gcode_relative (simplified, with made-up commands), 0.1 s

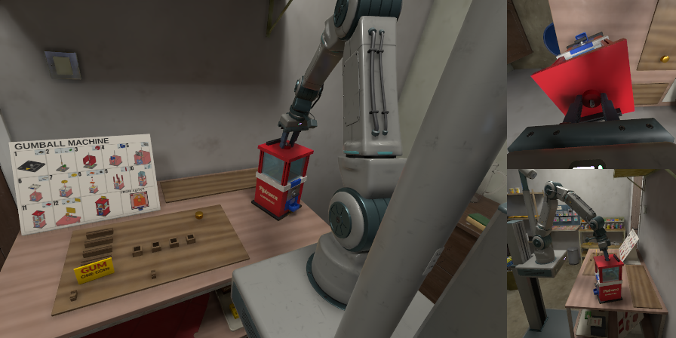R 558 -159 286, 26 1 -97, -5 100 0, 34. Base. Camera -167 377 615, 78 -43 -45, -44 -89 9

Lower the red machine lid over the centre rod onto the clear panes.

G91 G1 X0.1 Y0.0 Z-0.5 A0.0 B0.0 C0.0 S54.6
